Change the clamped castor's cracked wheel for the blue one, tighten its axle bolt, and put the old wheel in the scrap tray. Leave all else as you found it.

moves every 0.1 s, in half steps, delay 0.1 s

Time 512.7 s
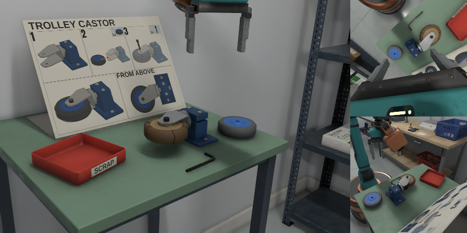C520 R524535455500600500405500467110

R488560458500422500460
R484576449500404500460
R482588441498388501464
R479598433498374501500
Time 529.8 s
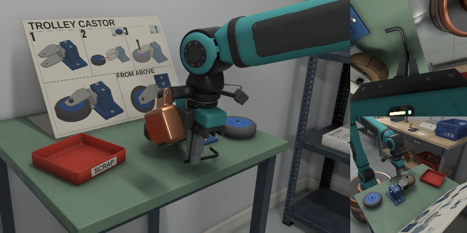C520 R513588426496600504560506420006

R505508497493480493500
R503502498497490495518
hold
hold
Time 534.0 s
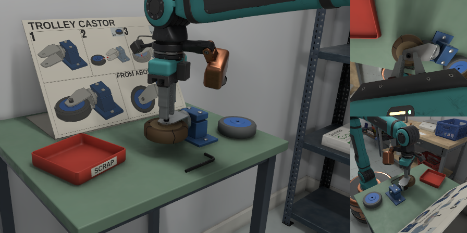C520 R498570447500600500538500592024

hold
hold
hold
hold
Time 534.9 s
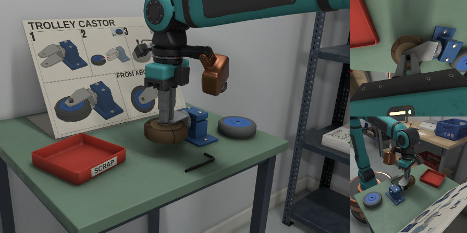C520 R498572447500600500548500588012

R503498498500370500500
R503498498500348500500
R503498498500340500500
R503498498500338500500
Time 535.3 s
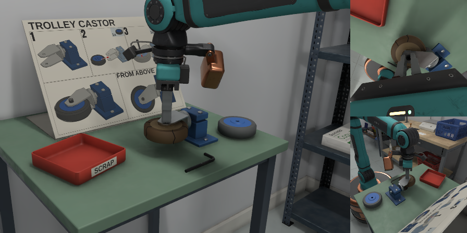C520 R498572447500600500478500598012

R503498498500338500500
R503498498500338500500
R503498498500336500500
R503498498500336500500
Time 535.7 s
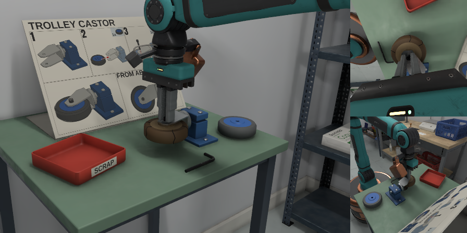C520 R498572447500600500413500549012

R503498498500336500500
R503498498500336500500
R503498498500338500500
R503498498500338500500
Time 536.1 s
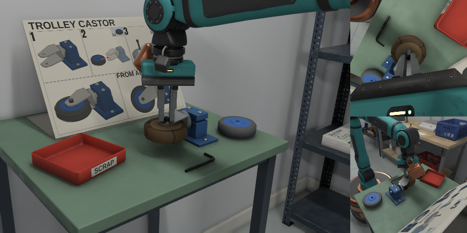C520 R498572447500600500405500468012

R503498498498338501500
R503498498498336501500
R503498498498336501500
R503498498500336500500
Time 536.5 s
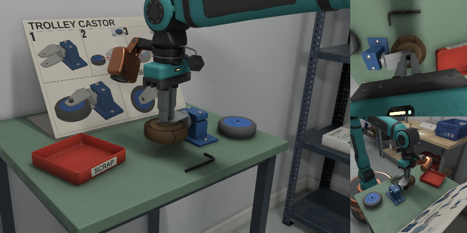C520 R498572447500600500460500408012

R503498498500336500500
R503498498499336498500
R503498498499338498500
R503498498499338498500
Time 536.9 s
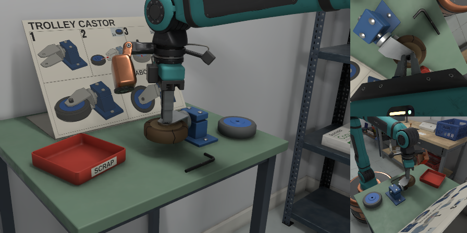C520 R498572447500600501531501405012

R503498498499338498500
R503498498499336498500
R503498498499336498500
R503498498500336500500
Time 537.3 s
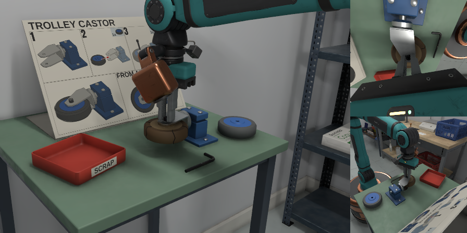C520 R498572447500600500595500469012

R503498498500338500500
R503498498500346500500
R503498498500384500500
R503498498502428499500
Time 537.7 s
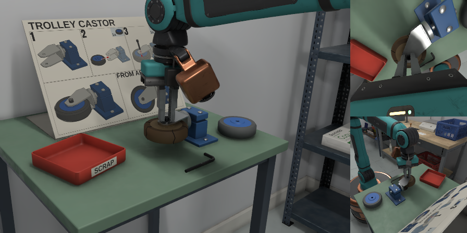C520 R498572447499600500592501539012

hold
hold
hold
R503498498499500498500
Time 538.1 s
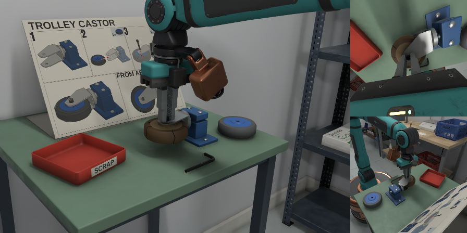C520 R498572447499600501581500559012

hold
hold
hold
R503498498500548500510
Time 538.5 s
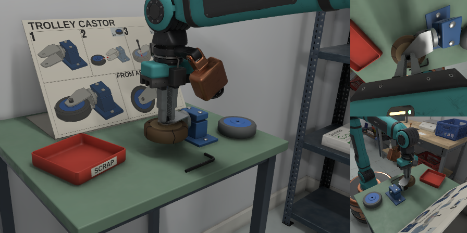C520 R498572447500600500581500559012

R503498498500594500508
R503498498500636500500
R502498499500654500500
R502498499500660500500
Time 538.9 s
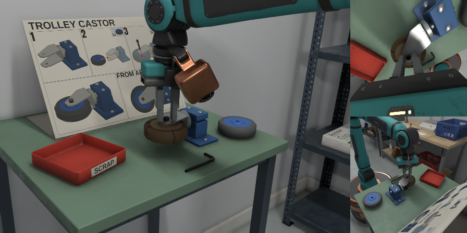C520 R499572447500600500600500509020

R502498499500662500500
R502498499500662500500
R502498499501664502500
R502498499501664502500
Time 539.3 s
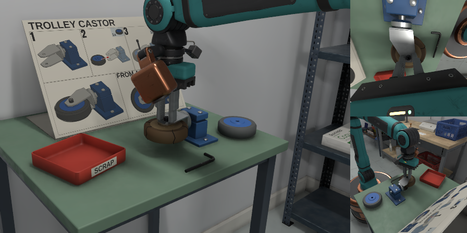C520 R498572447501600500574499432020

R503496498501664502500
R503496498501662502500
R503496498500662500500
R502498499500662500500
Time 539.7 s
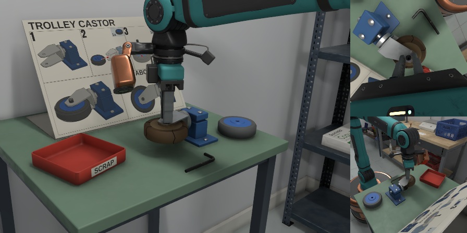C520 R499572447501600500499500400020

R502498499500664500500
R502498499501664502500
R502496499501664502500
R503496498500662500500
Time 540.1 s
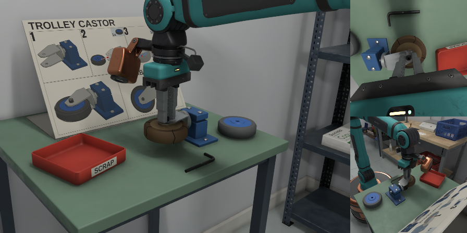C520 R498572447500600500425500434020

R502496499500662500500
R502498499500662500500
R502498499502662499500
R502498499502664499500
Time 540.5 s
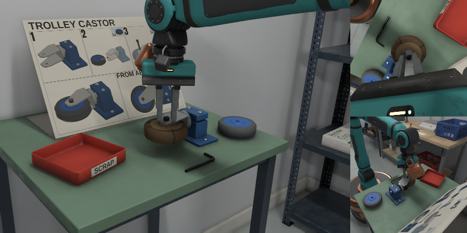C520 R498572447500600499400500500020

R503498498502664499500
R502498499500664500500
R502498499500662500500
R502496499500662500500
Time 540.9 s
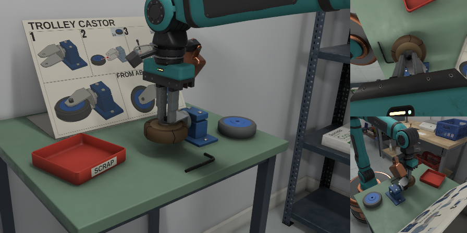C520 R498572447500600500433500575020

R502496499500662500500
R503496498500664500500
R503498498500656500500
R502498499498616501500
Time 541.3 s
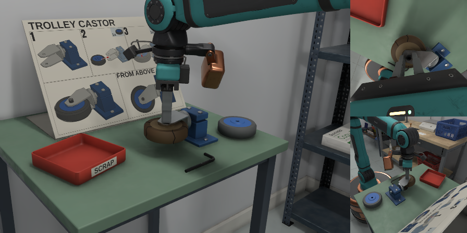C520 R499572447500600501521500598020

R502498499498570501500
hold
R502496499500512500480
hold
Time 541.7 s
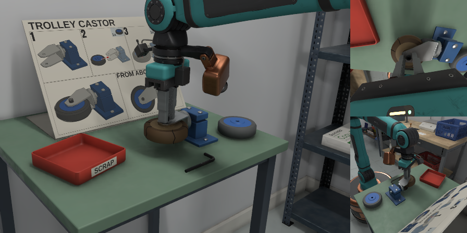C520 R498572447500600500549500587012

hold
hold
R502498499500492500500
R502496499500452500500
R502496499500408500500
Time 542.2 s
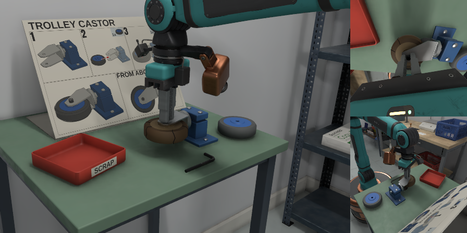C520 R498572447500600500546500589012

R502496499500368500500
R502496499500350500500
R502496499500342500500
R503496498500338500500
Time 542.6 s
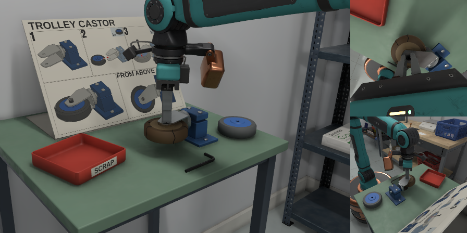C520 R498572447500600500488500599012

R503496498501338502500
R503496498501336502500
R503496498500338500500
R503496498500336500500
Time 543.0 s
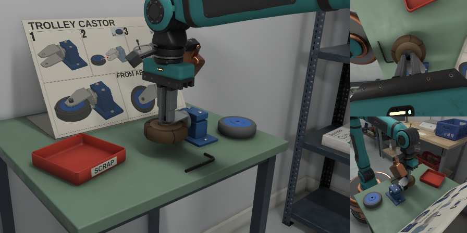C520 R498572447500600500418500558012

R502496496498338501500
R502496496498336501500
R503496498498338501500
R503496498498336501500
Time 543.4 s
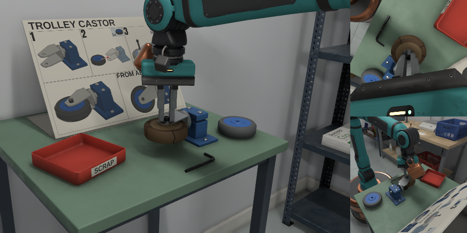C520 R498572447500600500402500478012

R503496498498338501500
R503496498500338500500
R503496498500338500500
R503496498500336500500
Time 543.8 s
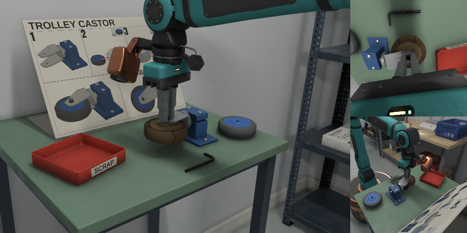C520 R498572447500600500450500413012

R503496498500336500500
R503496498499336498500
R503496498499338498500
R503496498499338498500
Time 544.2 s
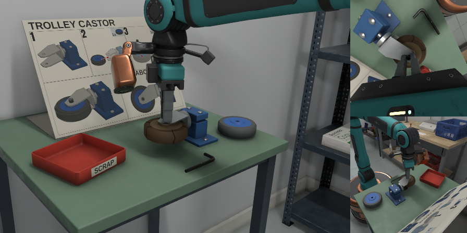C520 R498572447500600501541501409012

R503496498499338498500
R503496498499336498500
R503496498499336498500
R503496498500336500500
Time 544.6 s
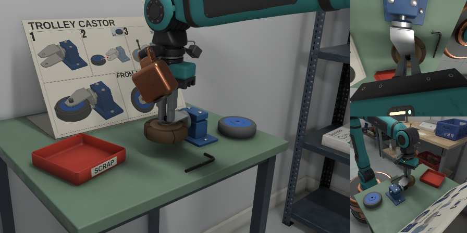C520 R498572447500600500591500459012

R503496498500338500500
R503496498500346500500
R503496498500384500500
R503496498500428500500
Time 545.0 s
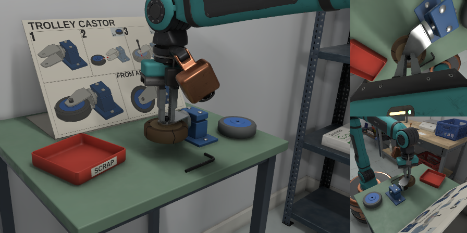C520 R498571447499600500589501546012

hold
hold
hold
hold
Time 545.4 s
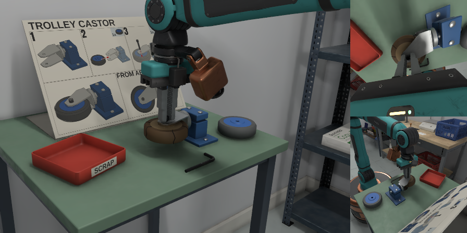C520 R498571447499600500581501559012

hold
R502498499500548500510
R502498499500594500508
R502498499500636500500
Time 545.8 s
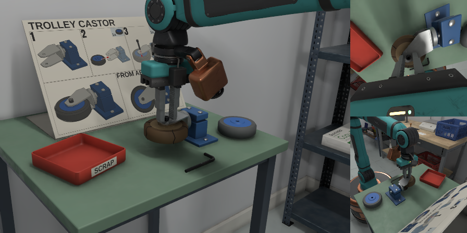C520 R499571447499600500586500552022

R502498499500654500500
R502498499500660500500
R503496498500662500500
R502496499500662500500
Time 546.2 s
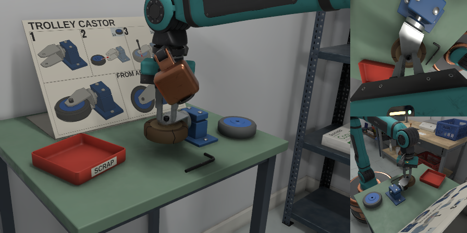C520 R498571447500600500598500478020

R503496498500662500500
R502498499500664500500
R502498499500664500500
R502498499501664502500
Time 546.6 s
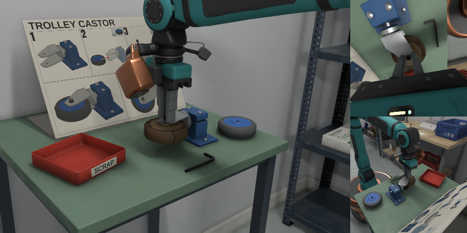C520 R498571447501600500549500413020

R503498498501662502500
R503498498501662502500
R503498498501662502500
R502498499500664500500
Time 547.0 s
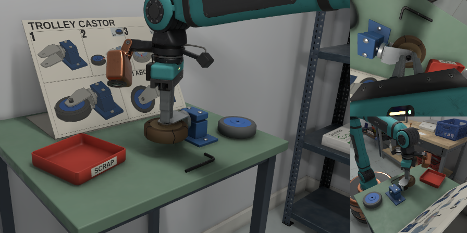C520 R499571447500600500469500405020

R502496499500664500500
R502496499500664500500
R502496499500662500500
R502498499502662499500
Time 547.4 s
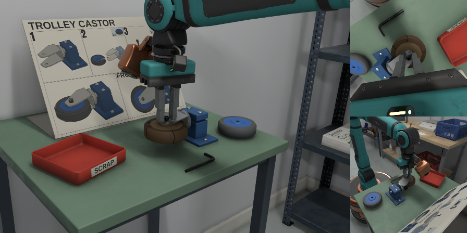C520 R498571447500600499405500470020

R502498499502662499500
R502498499502662499500
R503498498500664500500
R503496498500664500500
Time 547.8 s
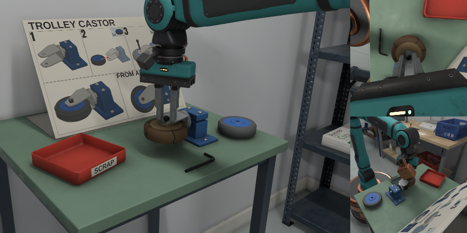C520 R498571447500600500409500541020

R503496498500664500500
R502496499500662500500
R502498499500662500500
R502498499500662500500
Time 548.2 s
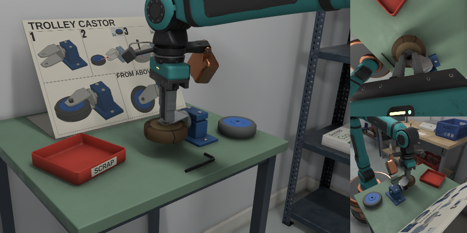C520 R498571447500600500479500598020

R502498499500656500500
R502498499500618500500
hold
hold
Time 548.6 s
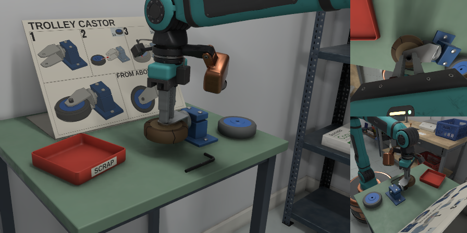C520 R498571447500600501542500591020

R502496499500510500480
hold
hold
hold
R502496499500492500500
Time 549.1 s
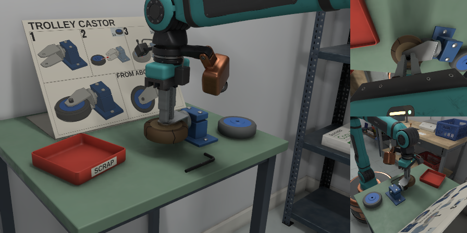C520 R498572447500600500549500587012

R503496498500454500500
R503496498500408500500
R503496498500370500500
R503496498500350500500
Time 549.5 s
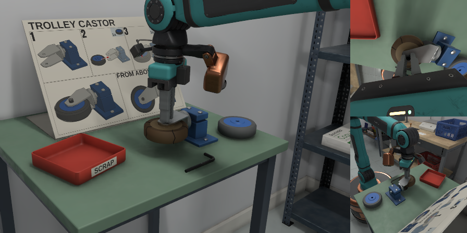C520 R498572447500600500518500598012

R503496498500342500500
R503496498500338500500
R503496498500336500500
R503496498500336500500
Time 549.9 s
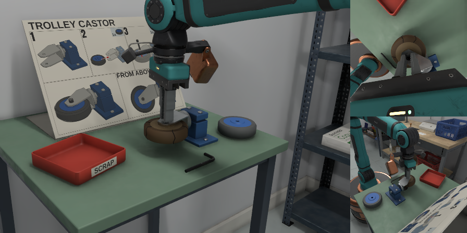C520 R498571447500600500440500580012

R502496496500336500500
R502496496500338500500
R502496496500338500500
R503496498498336501500
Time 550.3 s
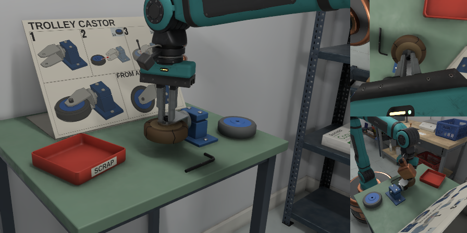C520 R498571447500600500402500520012

R503496498498336501500
R503496498498336501500
R503496498500336500500
R503496498500336500500
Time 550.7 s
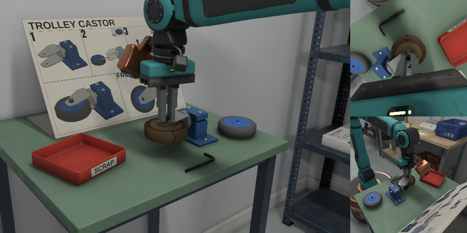C520 R498571447500600500419500441012

R503496498500336500500
R503496498500338500500
R503496498499338498500
R503496498499338498500
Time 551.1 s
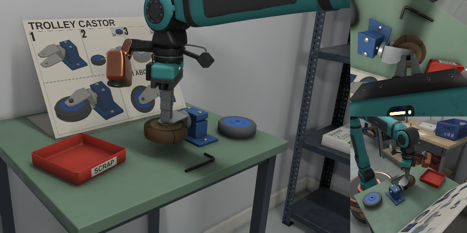C520 R498571447500600501490501400012

R503496498499336498500
R503496498499336498500
R503496498497336499500
R503496498499338498500
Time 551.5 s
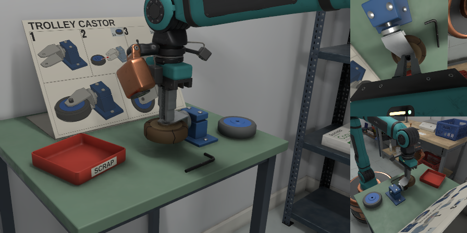C520 R498571447500600501575501433012

R503496498499338498500
R503496498500338500500
R503496498500336500500
R503496498500344500500
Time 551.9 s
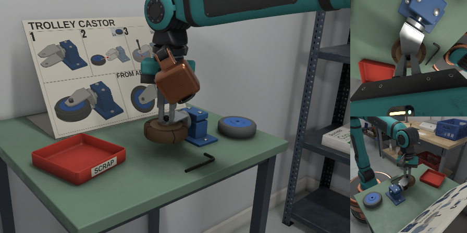C520 R498571447499600500600501500012

R503496498499384498500
R503496498501430497500
hold
R503496498500488500500
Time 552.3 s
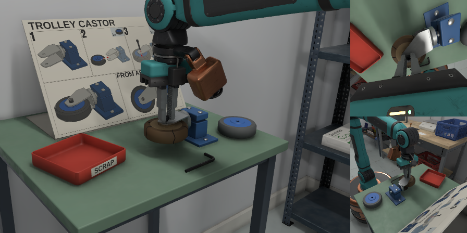C520 R498571447500600500583500556012

R503496498500496500500
hold
hold
R503496498500548500510
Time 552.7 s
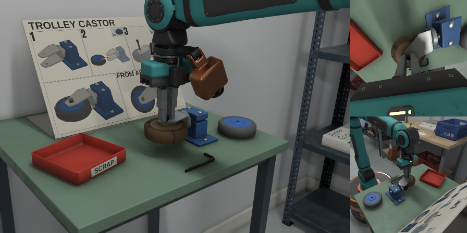C520 R498571447500600500581500559012

R503496498500594500508
R503496498500636500500
R502498499500654500500
R502498499500660500500
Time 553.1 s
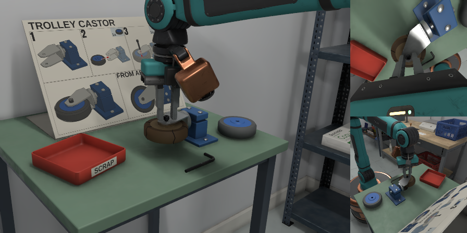C520 R499571447500600500600500509020

R502498499500662500500
R502498499500662500500
R502498499500664500500
R502498499501664502500
